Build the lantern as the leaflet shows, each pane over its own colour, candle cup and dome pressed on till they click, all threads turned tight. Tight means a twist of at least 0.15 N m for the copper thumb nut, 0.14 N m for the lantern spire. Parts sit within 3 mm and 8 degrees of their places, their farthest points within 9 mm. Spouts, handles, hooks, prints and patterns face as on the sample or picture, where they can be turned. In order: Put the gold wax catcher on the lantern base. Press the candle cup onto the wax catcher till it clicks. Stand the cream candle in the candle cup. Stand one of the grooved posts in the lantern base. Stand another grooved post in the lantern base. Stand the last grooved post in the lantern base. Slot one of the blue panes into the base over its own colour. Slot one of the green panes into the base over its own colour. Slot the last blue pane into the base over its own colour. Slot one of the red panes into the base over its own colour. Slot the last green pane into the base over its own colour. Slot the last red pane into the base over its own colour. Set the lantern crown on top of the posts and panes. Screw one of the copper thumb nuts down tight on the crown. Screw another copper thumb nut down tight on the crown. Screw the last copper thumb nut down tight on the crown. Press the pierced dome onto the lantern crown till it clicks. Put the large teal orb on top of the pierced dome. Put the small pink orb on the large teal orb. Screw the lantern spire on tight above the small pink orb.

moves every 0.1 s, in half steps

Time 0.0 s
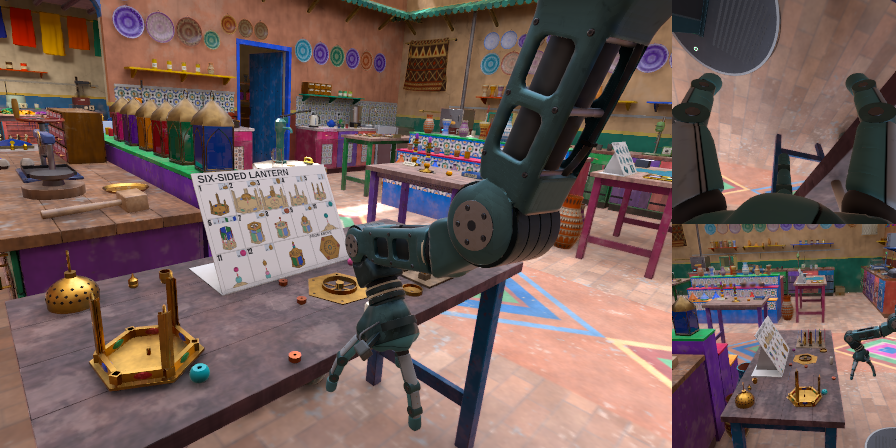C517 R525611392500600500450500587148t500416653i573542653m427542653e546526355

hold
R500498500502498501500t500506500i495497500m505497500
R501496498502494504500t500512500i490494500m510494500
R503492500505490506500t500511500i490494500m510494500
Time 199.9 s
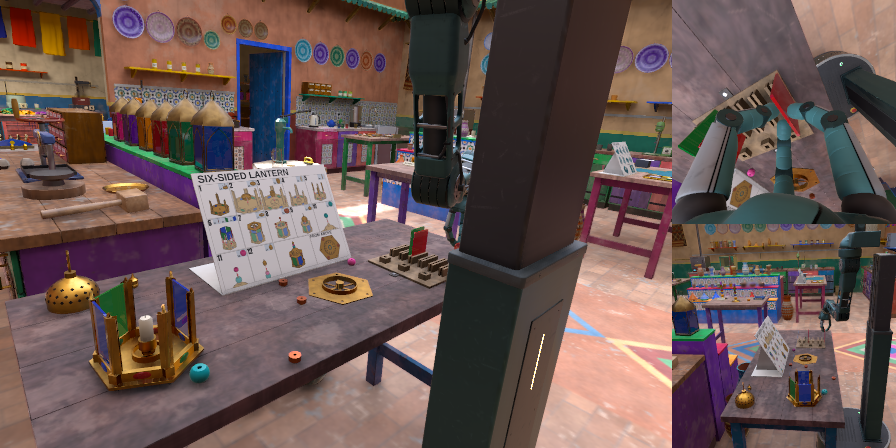C517 R594588523500600500470500405011t500485652i511507653m488507653e552534451

Rt500504500i496497500m505497500
Rt500504500
Rt500505500i499500499m501500499
Rt500505500
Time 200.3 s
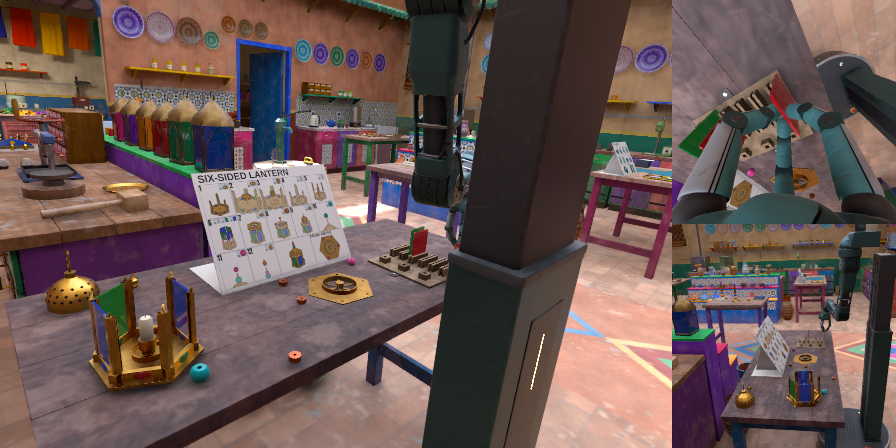C517 R594588523500600500470500405007t500489653i511506653m490506653e552534451

Rt500506500
Rt500503498i494497497m505497498
Rt500506495i487493493m511494494
Rt500511493i481489489m516491491
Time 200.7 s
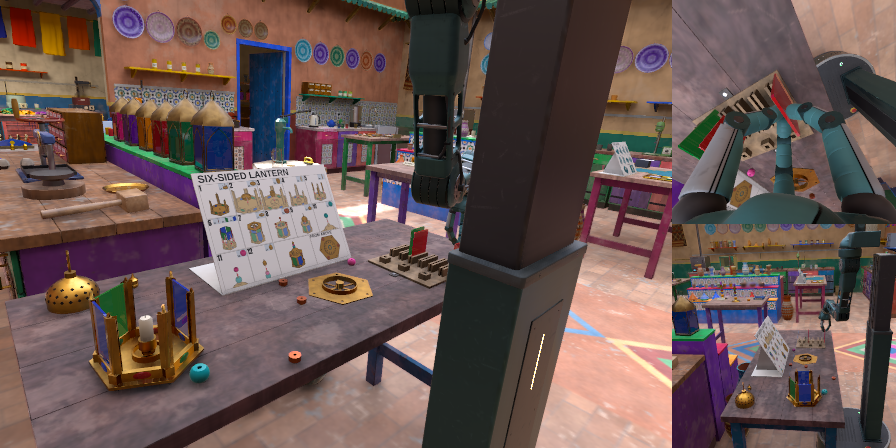C517 R594588523500600500470500405003t500491652i510506653m492505651e552534451

Rt500512493i481489488m515491490
Rm514492491
Ri482490489
hold
Rm514493492
R500494500
R500482500
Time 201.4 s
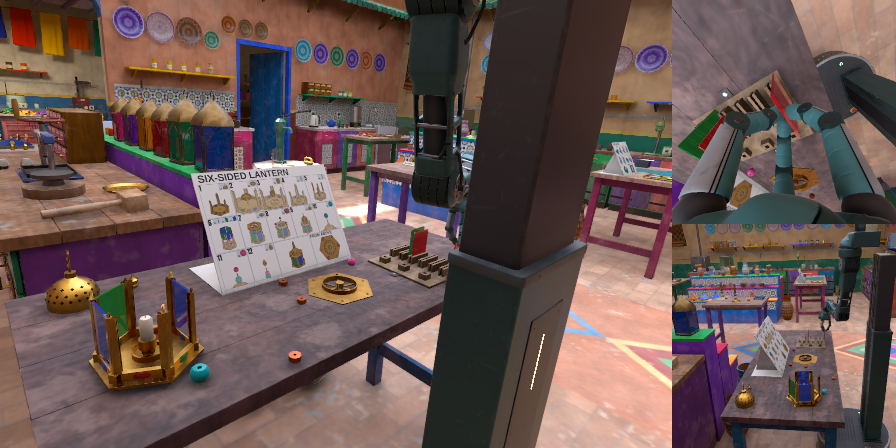C517 R594588523500600500470500405001t500492651i510506653m493504651e552534451

R500468500
R500458500
R486456499500496500500m514493491
R463458498500488500500t501510494m514494491
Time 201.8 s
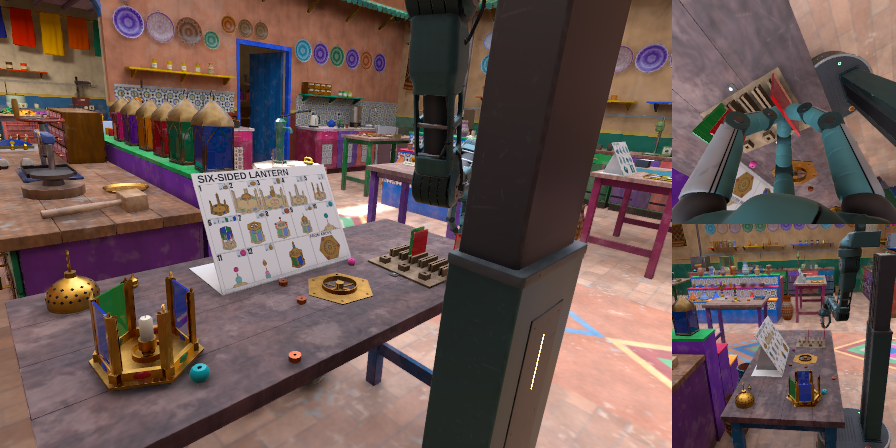C517 R593580523500600500471500404001t500492651i510506653m493504651e552534451

R435464497500478500500m514494491
R410468496501470501500t501510495m514494492
R394472494501466501500t501510495m514494492
R391474494500464500500t501510495i483489489m514494492
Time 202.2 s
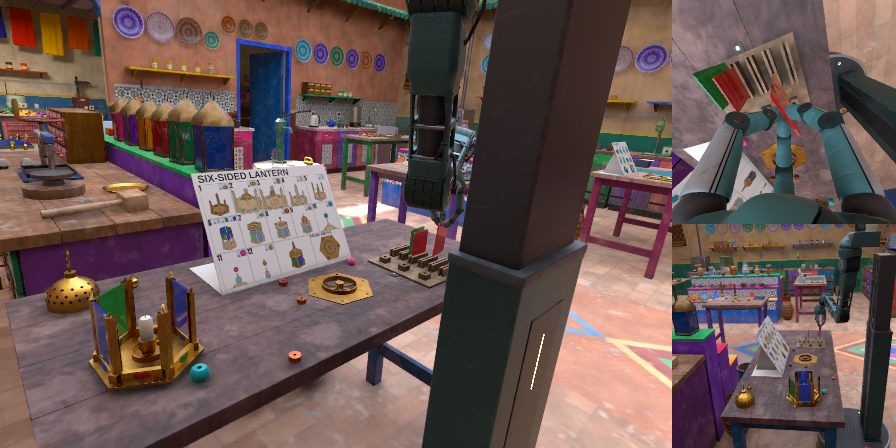C517 R579574522500600501487501401001t500492651i510506653m493504651e547536447

R393474492500464500500t501510494i483489488m514494491
R396474489501464501500t501510494i483489488m515494491
R396474487501464501500t501510494i483489488m515494491
R395476482500464503500t501510495i483489489m515494492
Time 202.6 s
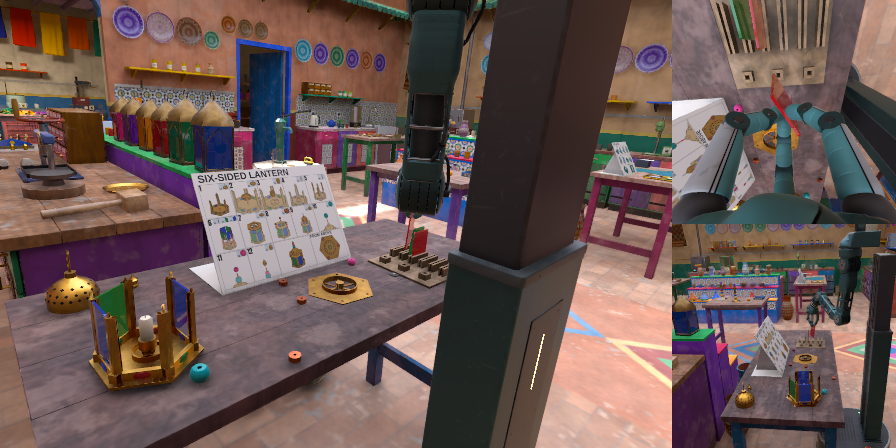C517 R553567520501600502517502402001t500492651i510506652m493504651e542537442

R395476477500464503500t501510495i483489489m515495491
R397474470501464501500t501510495i483489489m515495491
R397474467501464501500t501510495i483488489m515495491
R400476464501464501500t501510494i483488488m515495491
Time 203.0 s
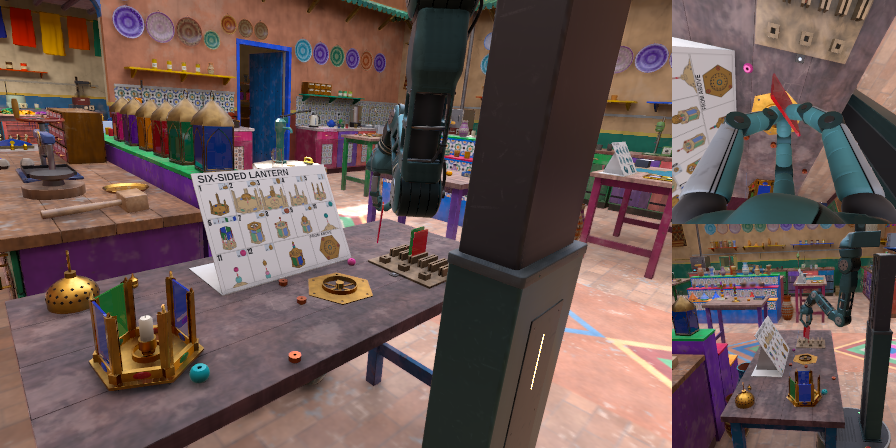C517 R531562514500600503543503410001t500492652i510506653m493504651e539537438

R401476460501464501500t501510494i483488488m515495491
R401476457501466501500t501510494i483488488m515495491
R403478453501466501500t501510495i483488489m515495492
R405480449501464501500t501510495i483488489m515495492
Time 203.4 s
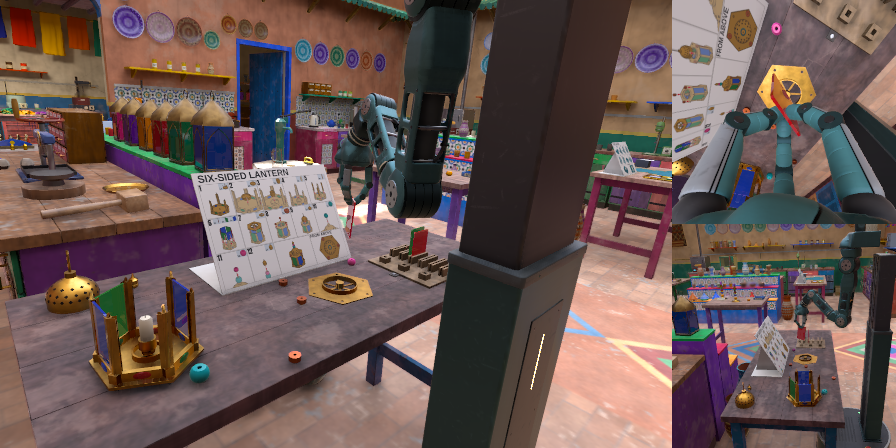C517 R510557505499600504565504424001t500492651i510506653m493504651e538537436

R405480446500464503500t501510495i483488489m515495492
R408480443500466503500t501510494i483488488m515495491
R411482441501466501500t501510494i483488488m515496491
R412484436503464503500t501510494i483488488m515496491
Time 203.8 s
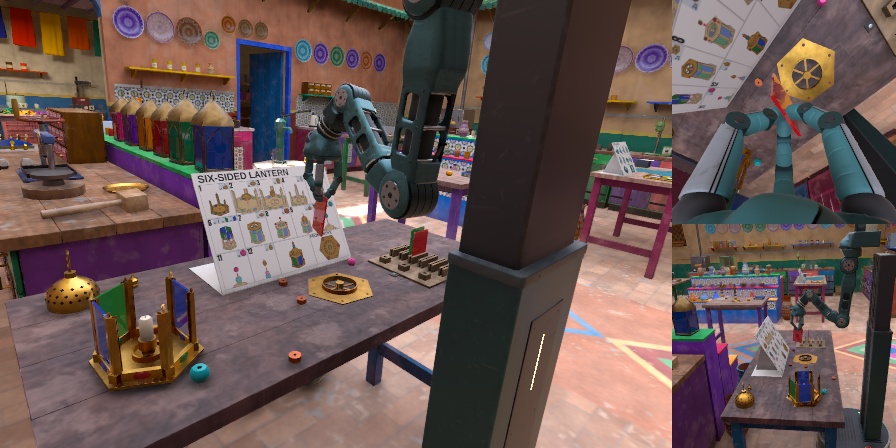C517 R490553492498600505582505443001t500492652i510506653m493504651e535537437

R412484434501464504500t501509495i483488489m514496492
R414486429501464504500t502509495i483488488m514496492
R418488428501464501500t502509495i483488488m514496492
R421488426501464501500t502509495i483488488m514496492
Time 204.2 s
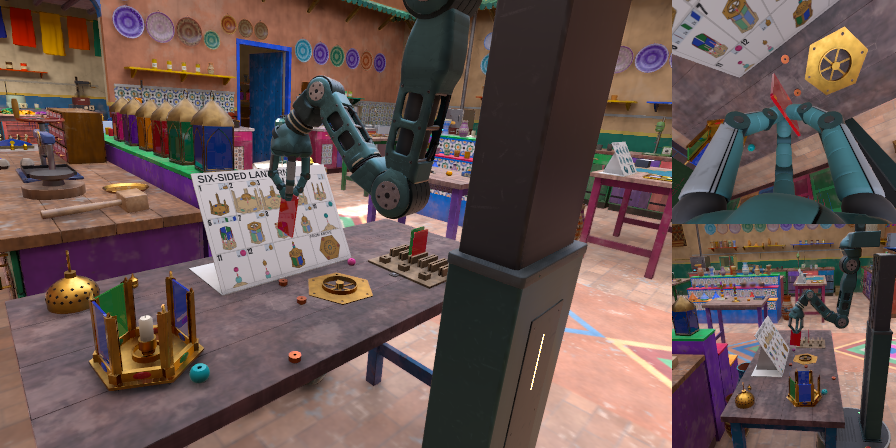C517 R472550477495600506594507467001t500492651i510506653m493504651e531537437

R423488421500466503500t502509495i483488488m514496492
R427492417499464501500t502509495i483488488m514496492
R430492415499464499500t502509495i483488488m514496492
R433492412500464497500t502509495i483488488m514496492
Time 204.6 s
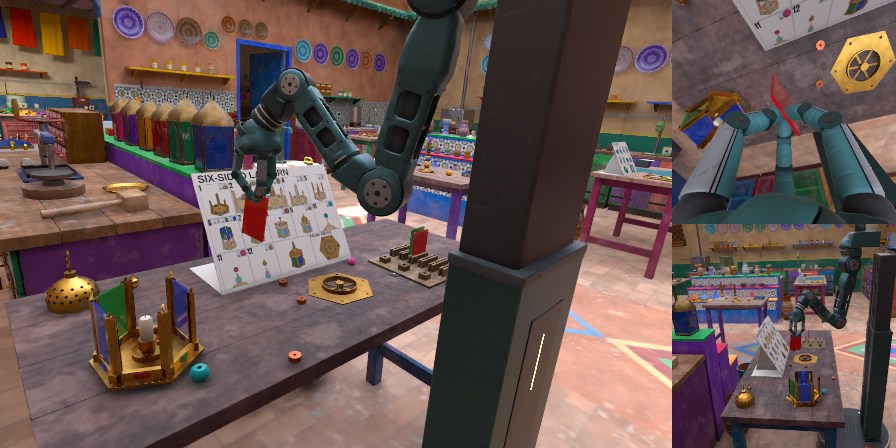C517 R457548460494600505600506493001t500492651i510506653m493504651e523536437

R438494408500464497500t502509495i483487488m514497492
R442496407500464497500t502509495i483487488m514497492
R446496405499466499500t502509495i483487488m514497492
R451496404497466497500t502509495i483487488m514497492
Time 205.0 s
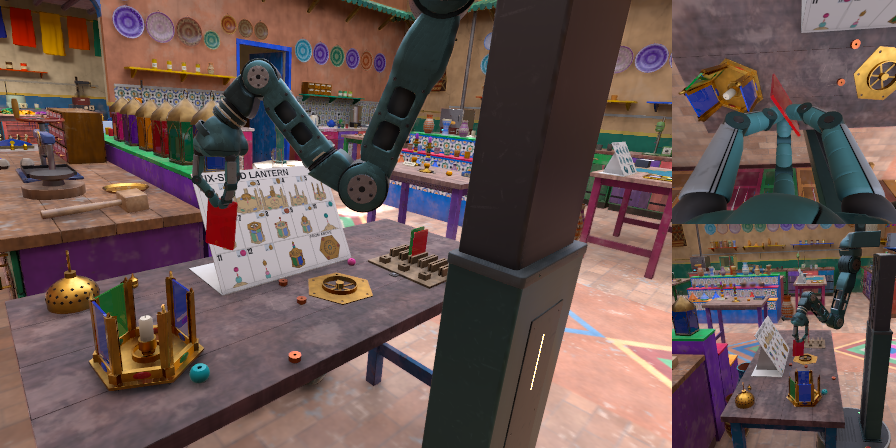C517 R444547440495600505598504519001t500492651i510506653m493504651e513533434

R456498402499464496500t502509495i483487488m514497492
R459500399500464497500t502509495i483487488m514497492
R462500396501464499500t502509495i483487488m514497492
R467500395500464497500t502509495i483487488m514497492
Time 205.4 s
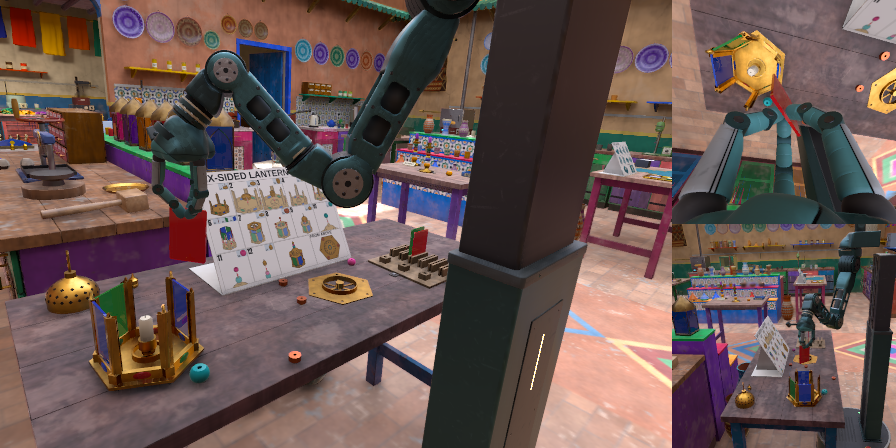C517 R435547419497600505590501544001t500492651i510506653m493504651e505530428

R471500394500464497500t502509495i483487488m514497492
R471500394499464499500t502509495i483487488m514497492
R472502401499466499500t502509495i483487488m514497493
R477508415500472497500t502509495i483487488m514498493
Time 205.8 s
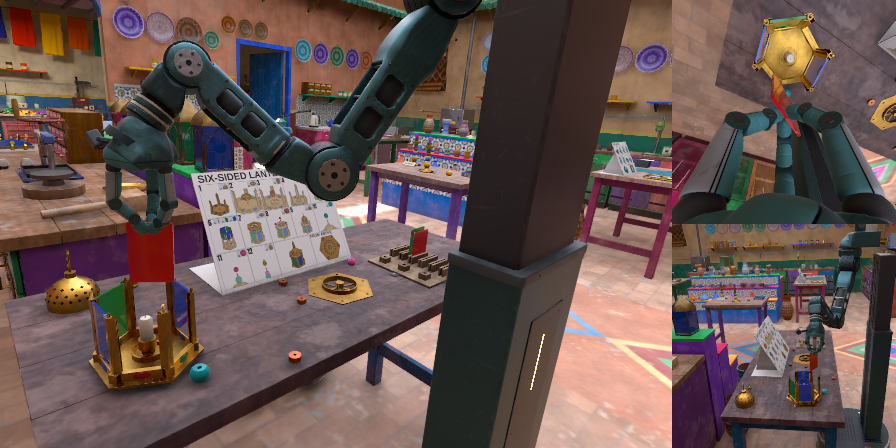C517 R429547396498600505575498566001t500492651i510506653m493504651e497525419

R483516440500480500500t502509495i483487488m514498493
R493524471t502509496i483487488m514498493
R499522496t502509496i483487488m514498493
Rt502509495i483487488m514498493
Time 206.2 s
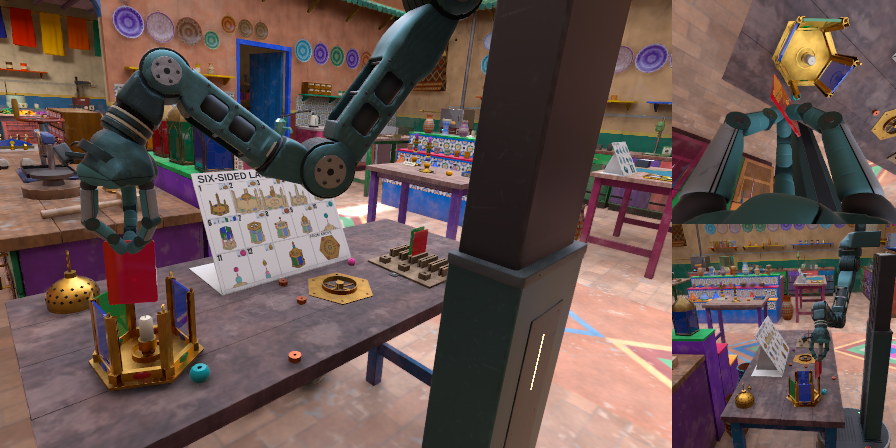C517 R427552388498600505569498572001t500492652i510506653m493504651e496524416

Rt502509495i483487488m514498493
Rt502509495i483486488m514498493
Rt502509495i483486488m515498493
R499504501t502509495i483486488m515498493
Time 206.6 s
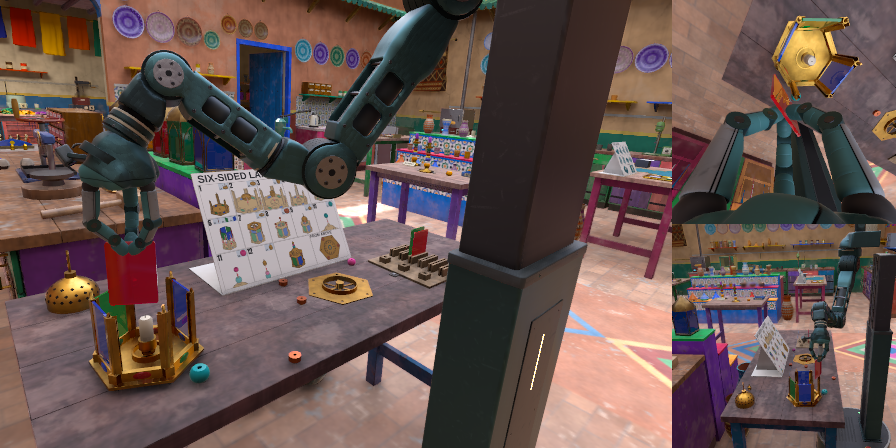C517 R427552388498600504569498572001t500492652i510506653m493504651e496524417

R498514507501498499500t502509495i483486488m515498493
R497520511t502509495i483486488m515498492
R495520510501498501500t502509495i483486488m515499492
R497520508t502509495i483486488m515499492
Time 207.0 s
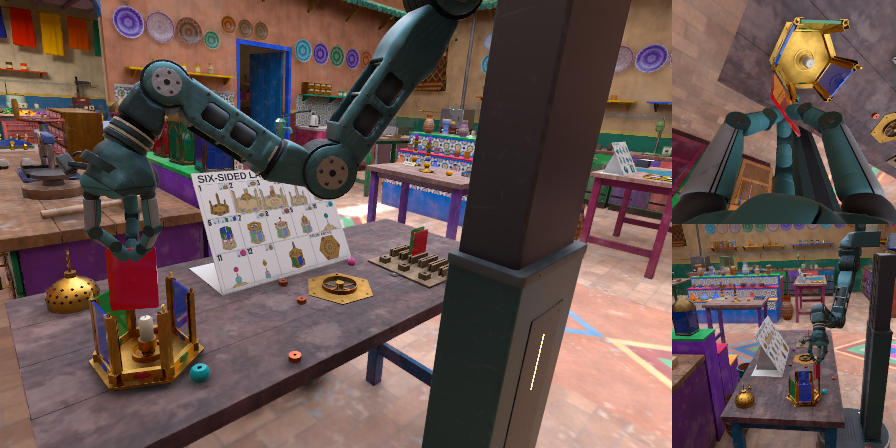C517 R426555390498600505568497573001t500492652i510506653m493504651e496525418

R498518504t502509495i483486488m515499493
R500516500t502509495i483486488m515499493
R501512499t502509495i483486488m515499493
R501510499t502509495i483486488m515499493
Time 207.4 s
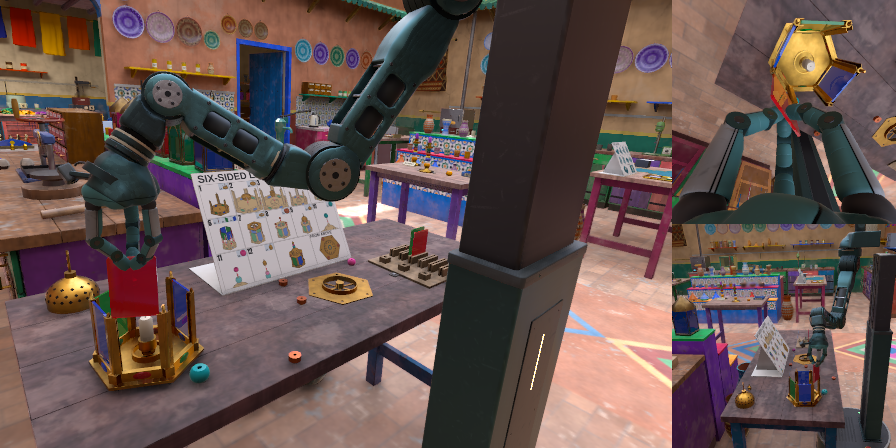C517 R426559390498600505568498573001t500492652i510506653m493504651e498526418

Rt502509495i483486488m515499493
Rt502509495i483486488m515499493
Rt502509495i483486488m515499493
Rt502509495i483486488m515499493
R500504500t502509495i483486488m515500493
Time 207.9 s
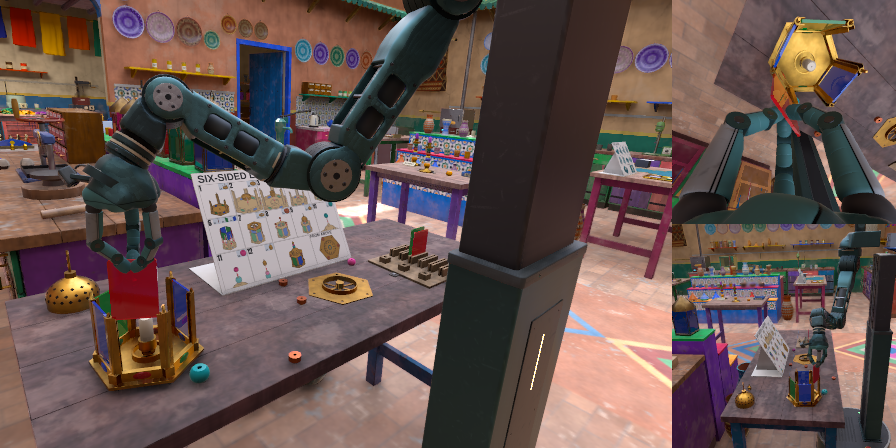C517 R426560390498600505568498573001t500492652i510506653m493504651e498526418

R500514500t502509495i483486488m515500493
R501530501501500499500t502509495i483486487m515500492
R500544500t502509495i483485487m515500492
R500552500t502509495i483485488m515500493
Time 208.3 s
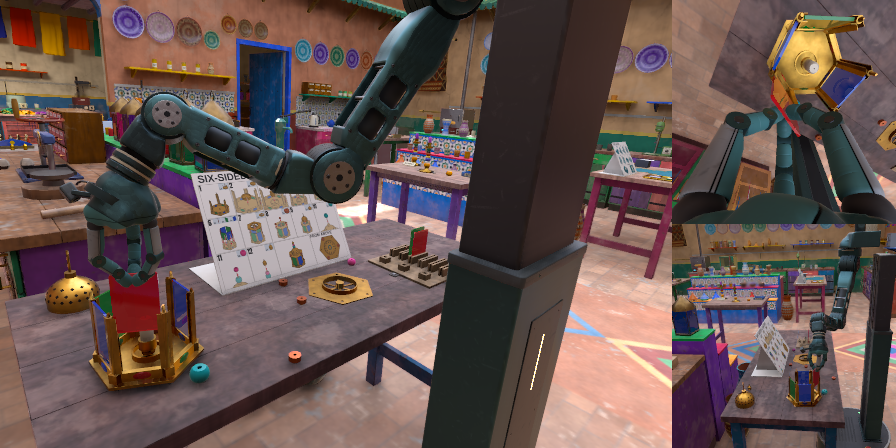C517 R426567390498600506568496573001t500492652i510505652m493504651e499526418

R500556500t502509495i483485488m515500493
R500556500t502509495i484485488m515500493
R500554500t502509495i483485487m515500493
R500546500t502509495i483485487m515500493
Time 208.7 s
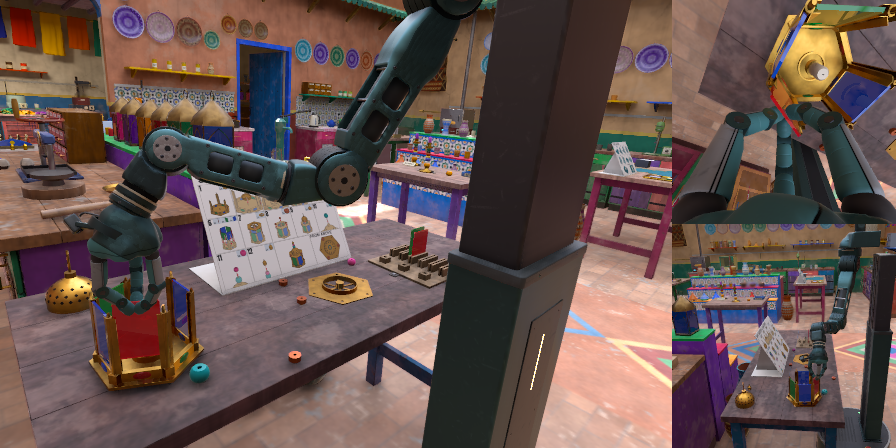C517 R426579390499600506568496573001t500492652i510505653m493504651e501528419

R500534500t500511494i482490489m514492491
R500522500
R501516501
R500510500
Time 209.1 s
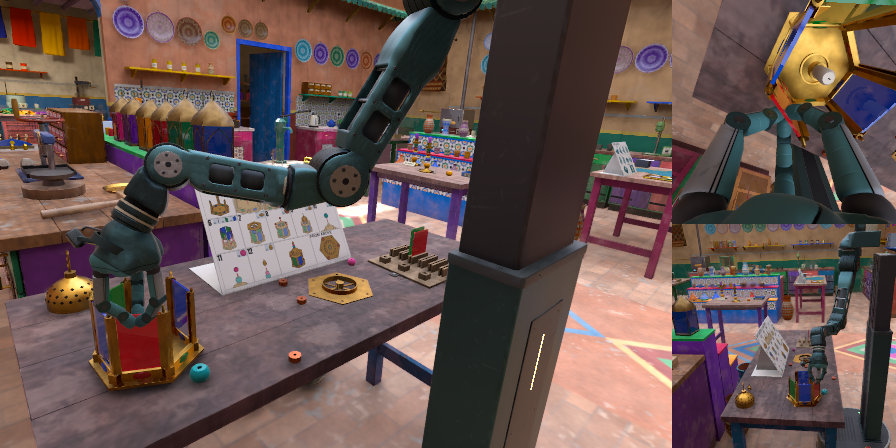C517 R426583390498600506568497573001t500492652i510506653m493504651e502528419

hold
R500500500
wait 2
Rt500509494i484491490m512493492
Rt500502498i492496495m504497497
Rt500493500i502501498m495503500
Rt500491501i505503500m492505501
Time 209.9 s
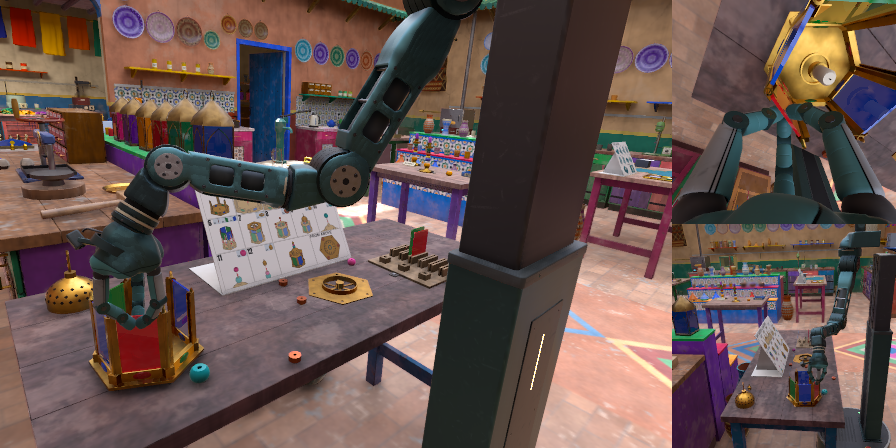C517 R426584390498600506568497573004t500490651i511506652m492505651e502528419

Rt500491501i505503500m492505502
hold
R500492500t500499500m498501501
R500480500
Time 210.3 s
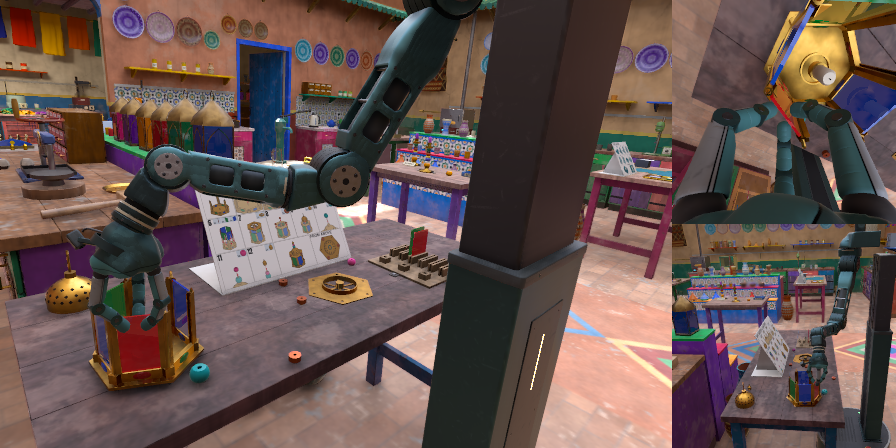C517 R426583390498600506568497573019t500482652i515509652m485509653e502528419

R500462500
R500442500500502500500
R515440516499508501500i499500500
R540454544499516501500
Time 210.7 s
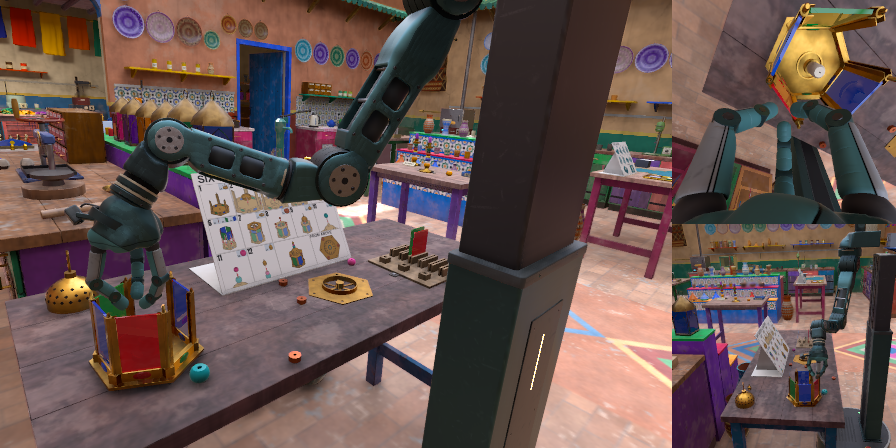C517 R426573391498600506570498571019t500483652i515509652m485509653e502528420

R562472568500522500500
R570480580500524500500
R573484583499522499500
R574486581499522499500
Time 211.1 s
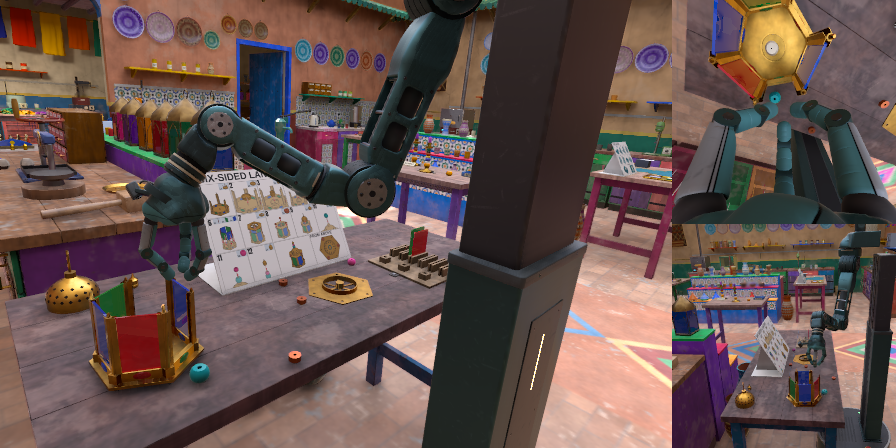C517 R440568407498600505581499559018t500483652i515509652m485509653e516534426

R573486580500524500500
R571486581500524500500
R573488583500522500500
R573490583500522500500
